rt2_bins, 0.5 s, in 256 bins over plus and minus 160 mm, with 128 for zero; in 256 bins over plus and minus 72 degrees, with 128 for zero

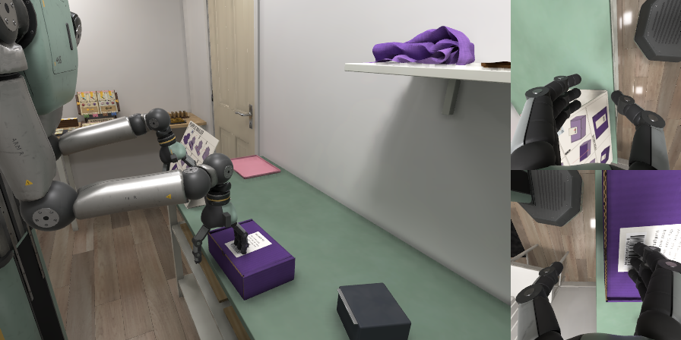R 440 -146 90, -3 -2 -100, 97 24 -3, 104, tips 0 -61 145, 23 63 146, 0 61 146, -23 60 147. L 381 221 154, 28 -1 -96, -96 4 -28, 46, tips 0 33 144, 23 -31 147, 0 -31 147, -23 -31 147. Base. Camera 338 -844 591, 26 90 -36, 96 -28 -1

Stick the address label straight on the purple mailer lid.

0 140 137 138 128 128 128 47 128 128 128 128 127 128 128 128 128 128 128 128 128 128 128 128 128 128 160 128 128 128 128 128 128 128 128 128 128 128 128 128 128 128
